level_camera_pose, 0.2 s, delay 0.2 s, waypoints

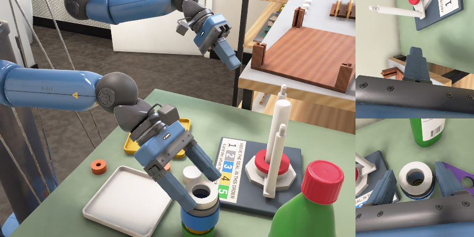R 36 454 426, 66 60 -45, -57 0 -82, 72. L 137 398 794, 54 56 -62, -37 83 42, 0. Base. Camera 1418, -1 58 81, 100 1 0
R509613356566560455443500418072 L534599449554556438463583542000 B500500500

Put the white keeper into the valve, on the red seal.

R509613356566560456444500417056 L534600448
